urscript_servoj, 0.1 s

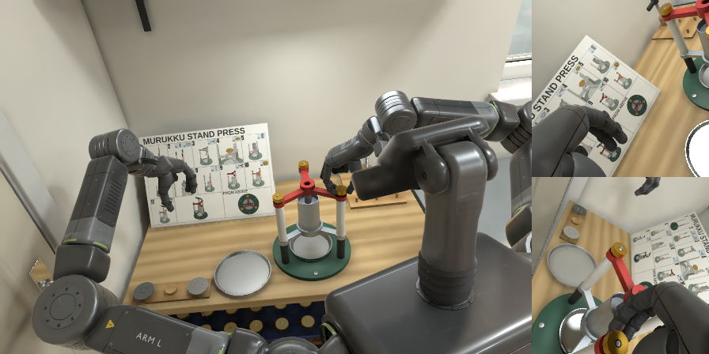R joints 116 46 -82 117 97 -69 23, 433 -79 248, -1 0 -100, 62 78 -1, 20, tips 15 31 124, 24 66 125, 6 65 125, -10 40 61, -21 40 55. L joints 113 54 -80 78 109 -79 -22, 567 287 272, 0 0 -100, -65 76 0, 59, tips 15 -10 124, 24 -84 125, 7 -84 125, -10 -41 66, -21 -39 60. Torso joints 199. Base. Camera -173 287 794, 78 -23 -58, -36 -93 -11
servoj([2.0278, 0.8079, -1.4275, 2.0343, 1.6979, -1.2037, 0.4069]) # right
rq_move(202) # right
set_thumb([0.015, 0.031, 0.124]) # right
set_index([0.024, 0.066, 0.125]) # right
set_middle([0.006, 0.065, 0.125]) # right
set_ring([-0.010, 0.040, 0.061]) # right
set_little([-0.021, 0.040, 0.055]) # right
servoj([1.9657, 0.9497, -1.3935, 1.3678, 1.8968, -1.3756, -0.3889]) # left
rq_move(97) # left
set_thumb([0.015, -0.010, 0.124]) # left
set_index([0.024, -0.084, 0.125]) # left
set_middle([0.007, -0.084, 0.125]) # left
set_ring([-0.010, -0.041, 0.066]) # left
set_little([-0.021, -0.039, 0.060]) # left
set_torso([0.199])
set_base([0.000, 0.000, 0.0000])

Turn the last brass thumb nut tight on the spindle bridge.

servoj([2.1453, 0.7415, -1.5179, 2.1295, 1.4833, -1.3365, 1.0219]) # right
rq_move(242) # right
set_thumb([0.017, 0.050, 0.117]) # right
set_index([0.022, 0.056, 0.122]) # right
set_middle([0.005, 0.055, 0.121]) # right
set_ring([-0.010, 0.040, 0.059]) # right
set_little([-0.021, 0.040, 0.053]) # right
servoj([1.9659, 0.9488, -1.3936, 1.3665, 1.8966, -1.3758, -0.3896]) # left
rq_move(98) # left
set_thumb([0.015, -0.009, 0.124]) # left
